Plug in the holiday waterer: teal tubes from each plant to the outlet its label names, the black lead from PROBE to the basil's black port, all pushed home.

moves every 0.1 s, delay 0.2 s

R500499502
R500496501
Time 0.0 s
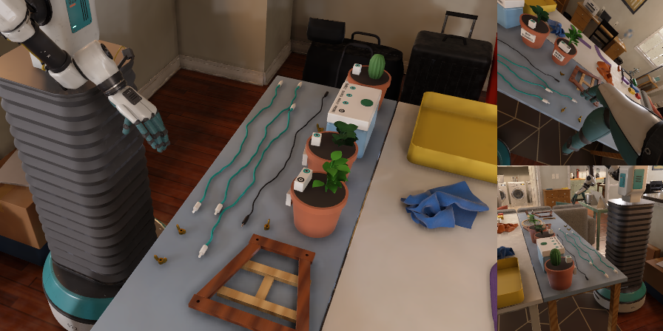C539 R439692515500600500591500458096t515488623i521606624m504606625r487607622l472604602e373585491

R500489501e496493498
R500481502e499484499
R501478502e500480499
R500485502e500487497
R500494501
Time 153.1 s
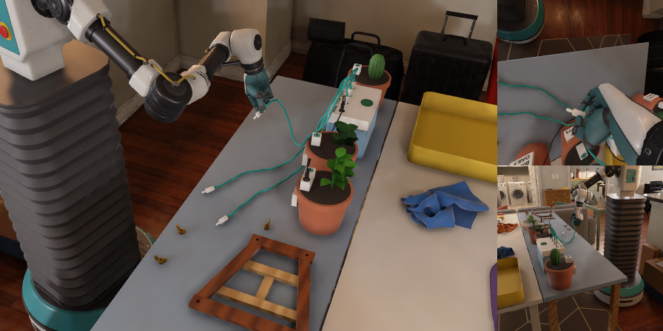C539 R515714573539572442491565575001t518534606i519557608m507545562r490543555l478542551e454667521

B501499501
B507497505
B515492510
B524488515
B532484521
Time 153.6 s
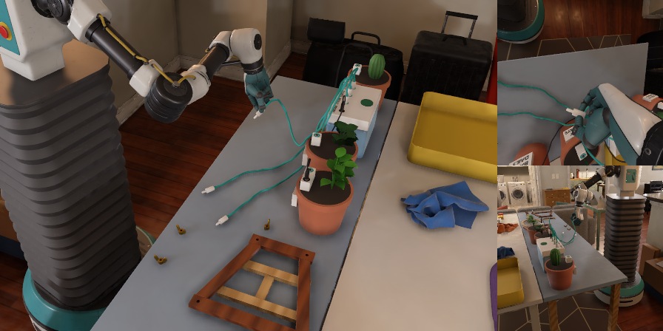C539 R516713575540572443491565576001t518534606i519557608m507545562r490543555l478542551e457667524

B539480525
B543476527
B546475529
B548476532
R510506502 B548477533
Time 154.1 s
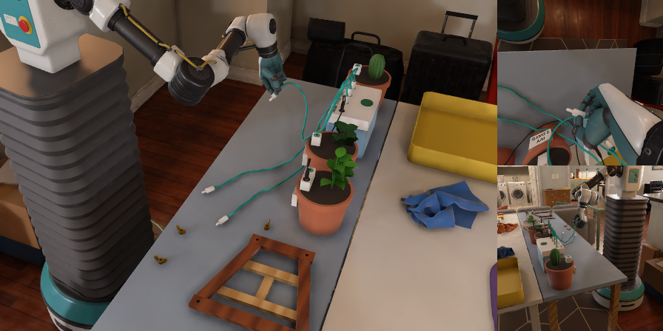C539 R530711598544571446485565574001t518534606i519557608m507545562r490543555l478542551e476670543

R504501505 B548479532
B545481530
B540483527
B534485524
B527487519
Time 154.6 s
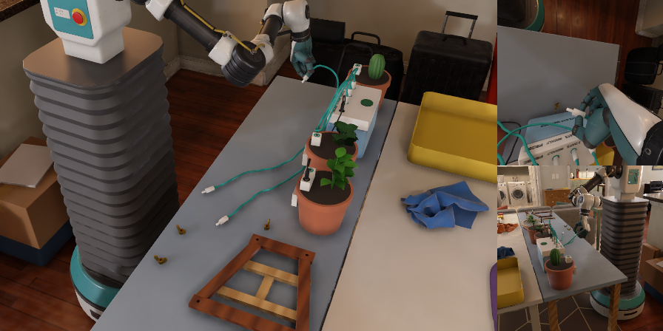C539 R558713635550572452475565572001t518534606i519557608m507545562r490543555l478542551e510671577

B520490513
R503502501 B511494507
hold
hold
R501501501
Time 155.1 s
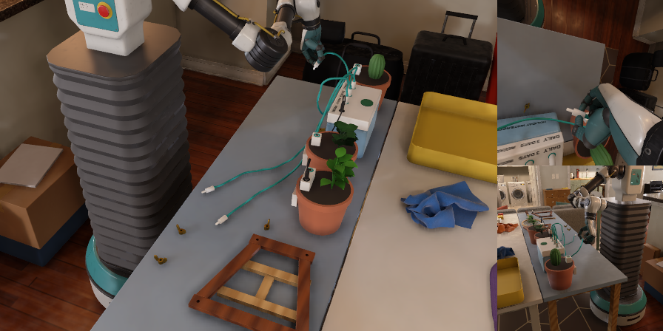C539 R566714651552572455472565571001t518534606i519557608m507545562r490543555l478542551e520670587

hold
hold
R506504506
R505503505
R504502504
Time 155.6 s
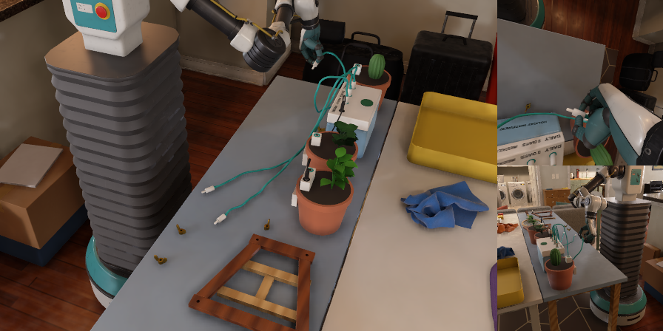C539 R565713650553572455472565570001t518534606i519557608m507545562r490543555l478542551e519671588

hold
hold
R505502504502503497500
R508503505504507494500
R511502506506510490500
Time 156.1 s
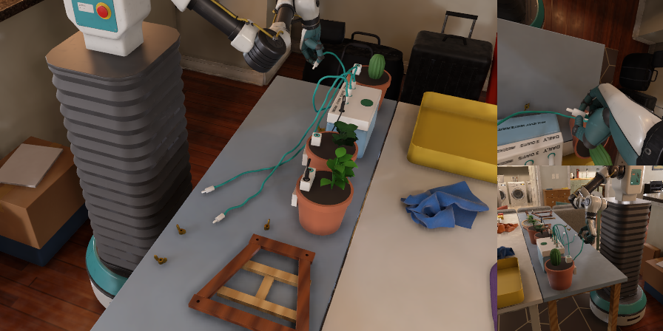C539 R565713651553572455472565571001t518534606i519557608m507545562r490543555l478542551e519671588

R514501506508511488500
R516499507510511487500
R517498508511510487500
R518497509512509487500
R520496510512508486500
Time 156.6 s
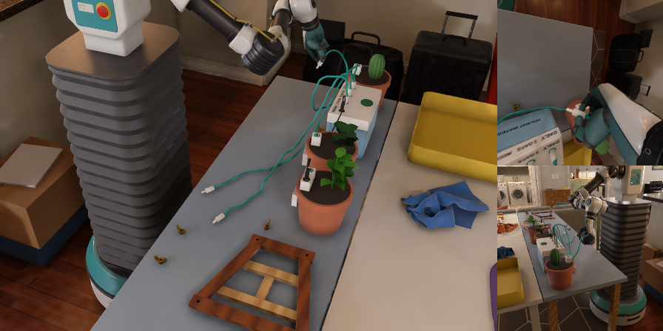C539 R571712653558568455497557582001t518534606i519557608m507545562r490543555l478542551e518672585

R522493510512507486500
R522492510512506486500t501515491i503485491
R523490510512505485500
R524490511512503485500
R526489512512502485500
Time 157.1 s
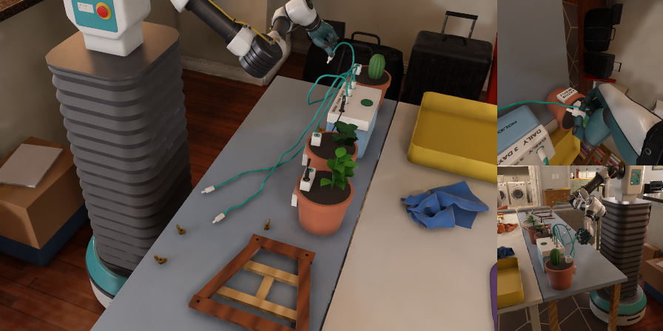C539 R580707657568562461520536591001t518534606i519557608m507545562r490543555l478542551e516673583

R526488512512500484500t502517490i503484490
R528488512511498483500t503519488i504481487
R529491512509497483500t503522486i504479485
R529497511507496485500t504524483i506477482
R527504509504495488500t504527481i506475480
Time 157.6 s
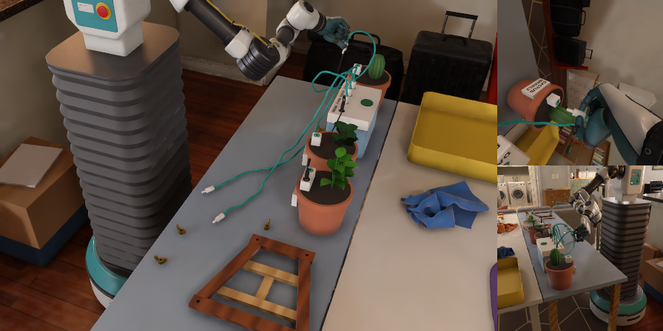C539 R591700661582550471527511596001t517534606i519557608m507545562r490543555l478542551e515675583

R522510506502496493500t504528480i506474479
R517514503500498497500
R511511502t504526481i506475480
Rt503522485i505478484m500501499
Rt503518488i504481487m500501498r500501498l500501499
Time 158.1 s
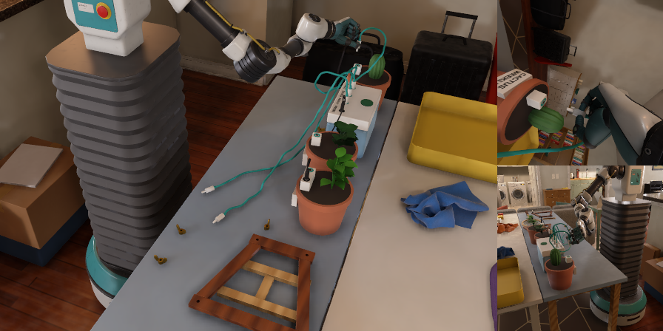C539 R603701665591537480522500598001t517535606i519557608m507545562r490543555l478542551e512679588

Rt502514492i503485491
Rt502513493i503486492m499500500r500501500
Rm500500501r500500501l500499501
hold
R505503502
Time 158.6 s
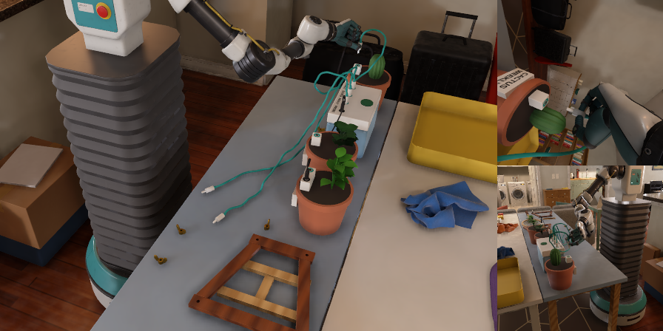C539 R603702665591537480522500598002t518535606i518557608m506546561r490544554l478543550e512680589

R507505502
R507505502m500499501l501500500
hold
hold
hold
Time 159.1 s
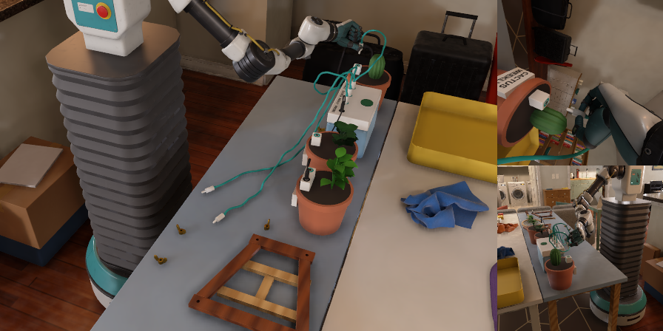C539 R604702665591537480522500598001t518534606i518557608m507545562r490544555l478542550e512680590

R503510500500500499500
R503517498500500498500
R503522498500500498500
R504521499
R504518500500500499500
R503514501
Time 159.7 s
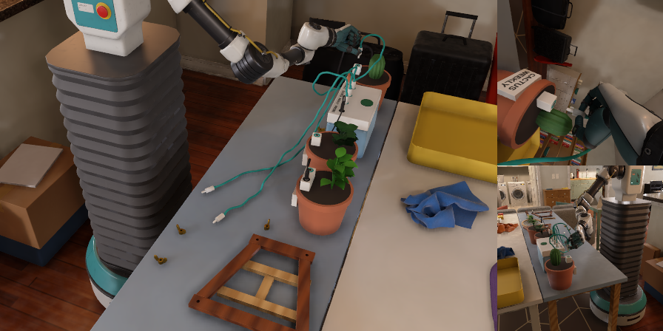C539 R604708664592535480521500598001t518534606i518557608m507545562r490544555l478542550e510683591

hold
hold
R504503501
hold
hold
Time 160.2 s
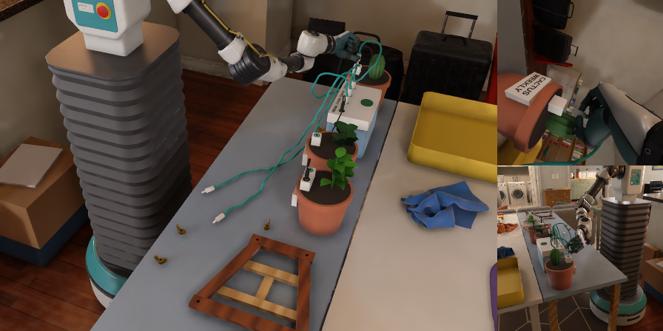C539 R604712664592534480521499598001t518534606i518557608m507545562r490544555l478542550e509684592

R504504501
R504505501
R504506501
R504507502
R504508501
R504508501
R504507500501500499500
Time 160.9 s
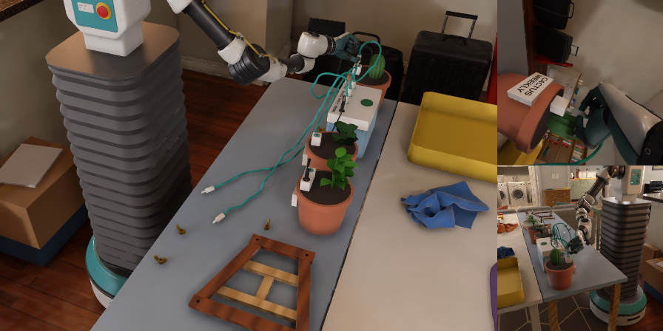C539 R604713664592534480521499598001t518534606i518557608m507545562r490544555l478542550e508684593

R504508500502500500500t502515491i503485490r499499501
Rt503518489i504483488
Rt504521487i505480485
R504507500500500500500t504523485i505478483
Rt505525482i506476481
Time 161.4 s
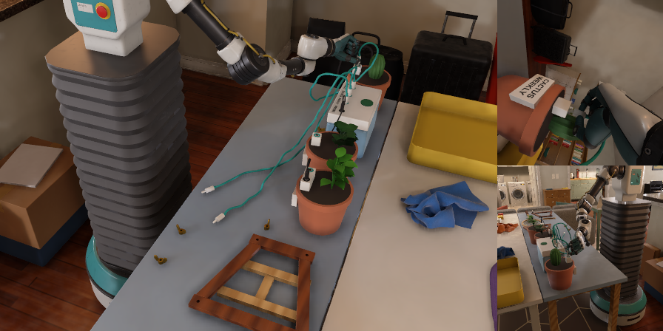C539 R604714664592534481521497598001t517535606i519557608m507545562r489543556l478542551e508684593

Rt505528480i506474479
hold
R505508500502501499500
R505513499505501498500i506474478
R505516498506500499500
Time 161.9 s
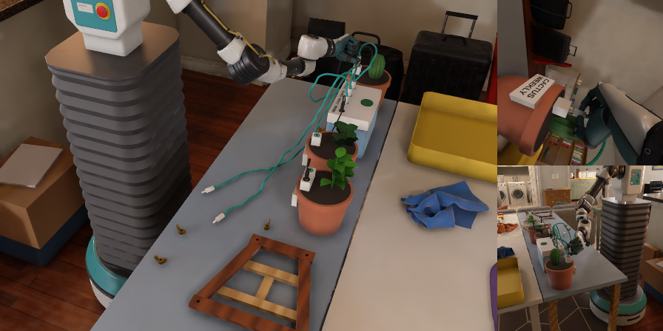C539 R604714664592534481521497598001t517535606i519557608m507545562r489543556l478542551e508684593

R504515498
R504512499501500500500
hold
hold
R505514499503500500500
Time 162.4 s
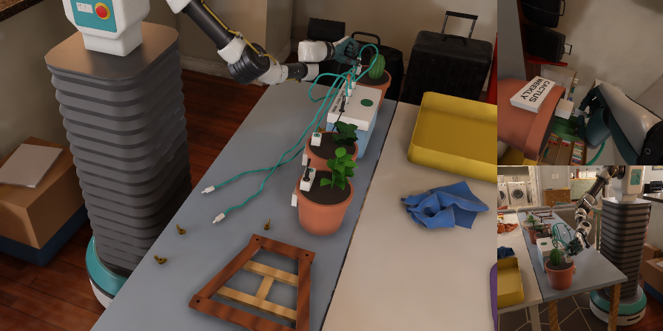C539 R604716664593534483521490597000t515536605i519557608m507545562r489543556l478542551e509684593

R505518498505500499500
R505518498
hold
hold
R505519498502500500500
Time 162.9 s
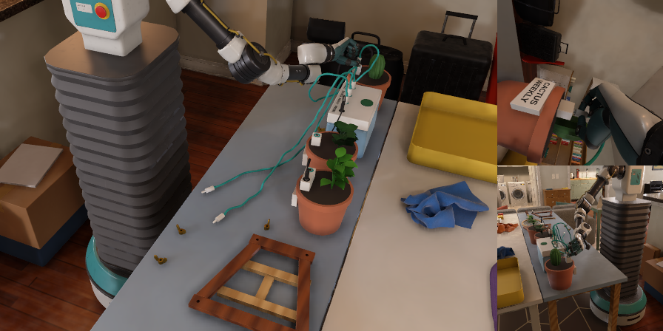C539 R604716663593533485521485597000t513537605i519558608m507545562r489543556l478542551e510683593

R505521498504500500500
R505521498
hold
hold
Rt511524483
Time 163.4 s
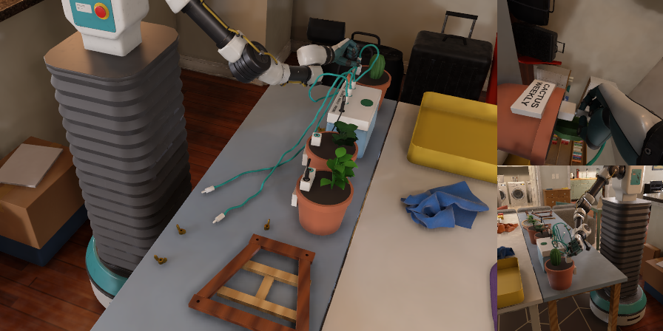C539 R605717664593533486521481596000t510538604i519558607m507545562r489543556l478542551e510683593

R504519498499500500500
hold
hold
hold
R504521498500500500500
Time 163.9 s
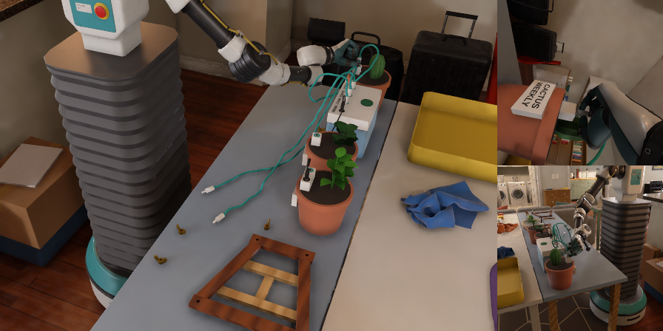C539 R605717664593533486521480596000t510538604i519558607m507545562r489543556l478542551e510683593

R504523498502500500500
R504523498
hold
hold
R505523498
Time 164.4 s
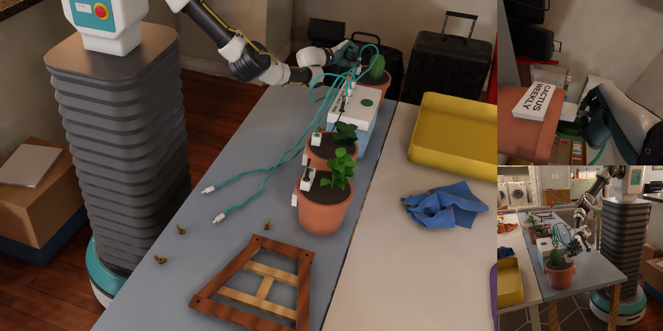C539 R604718664594533487521477595000t508538603i519558607m507545562r489543556l478542551e510683593

R505524498
hold
hold
hold
R504523497
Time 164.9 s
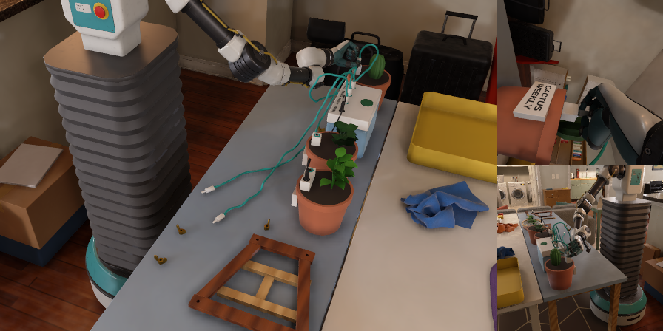C539 R605718664594533487521477595000t507539603i519557607m507545562r489543556l478542551e510683594

hold
R504523498
R504522499
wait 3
R504516499493500502500
R504510500488500503500
